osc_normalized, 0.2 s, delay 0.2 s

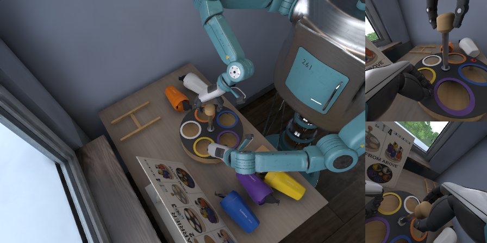R 450 -173 218, 0 0 -100, 81 -59 0, 52, tips 15 13 124, 21 80 125, 4 80 126. L 479 -70 82, -37 -34 -87, -66 75 -1, 0, tips 14 -38 124, 22 -48 125, 5 -47 123. Base. Camera 768 298 1015, -21 -51 -83, -83 54 -12

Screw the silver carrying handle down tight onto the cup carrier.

[-0.004, 0.000, 0.002, -0.009, -0.001, 0.614, -0.08, 0.000, 0.000, 0.000, 0.000, 0.000, 0.000, 0.000, 0.000, 0.000, 0.000, 0.000, 0.000, 0.000, 0.000, 0.000, 1.00, 0.000, 0.000, 0.000, 0.000, 0.000, 0.000, 0.000, 0.000, 0.000, 0.000, 0.000, 0.000]
